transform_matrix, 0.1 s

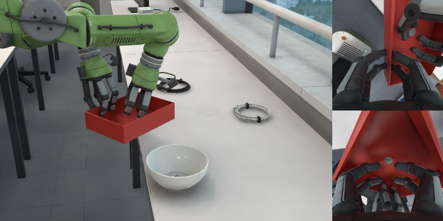R 433 -66 98, -35 0 -94, -8 -100 3, 26, tips 18 -21 130, 18 21 131, -18 21 131, -18 -21 131. L 359 -53 109, 20 -24 -95, 62 -72 31, 0, tips 18 6 146, 18 -8 145, -18 -8 145, -18 6 146. Camera 366 -1066 565, 15 90 -42, 99 -16 1
right matrix: 0.932 -0.077 -0.354 0.433 -0.083 -0.997 0.000 -0.066 -0.352 0.029 -0.935 0.098; gripper: 0.026; thumb: 0.018 -0.021 0.130; index: 0.018 0.021 0.131; middle: -0.018 0.021 0.131; ring: -0.018 -0.021 0.131
left matrix: 0.760 0.619 0.198 0.359 0.650 -0.720 -0.242 -0.053 -0.007 0.312 -0.950 0.109; gripper: 0.000; thumb: 0.018 0.006 0.146; index: 0.018 -0.008 0.145; middle: -0.018 -0.008 0.145; ring: -0.018 0.006 0.146

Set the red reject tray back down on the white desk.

right matrix: 0.934 -0.079 -0.348 0.433 -0.083 -0.997 0.002 -0.067 -0.347 0.027 -0.938 0.085; gripper: 0.017; thumb: 0.018 -0.019 0.130; index: 0.018 0.018 0.130; middle: -0.018 0.019 0.130; ring: -0.018 -0.018 0.130
left matrix: 0.760 0.618 0.201 0.359 0.650 -0.720 -0.243 -0.053 -0.005 0.316 -0.949 0.109; thumb: 0.018 -0.020 0.130; index: 0.018 0.027 0.122; middle: -0.018 0.027 0.122; ring: -0.018 -0.031 0.118
